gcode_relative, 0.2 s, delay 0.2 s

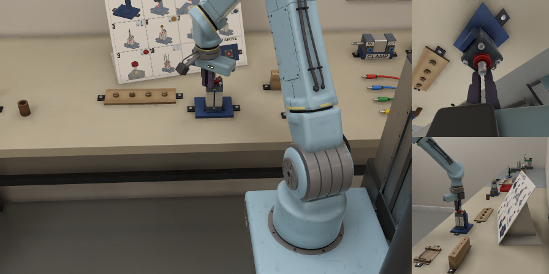R 258 -434 109, 0 0 -100, -83 56 0, 7. Camera 323 706 901, -4 -75 -66, -100 5 1

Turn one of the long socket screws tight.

G91 G1 X-0.2 Y-1.7 Z0.0 A0.1 B-0.2 C-15.8 S16.8
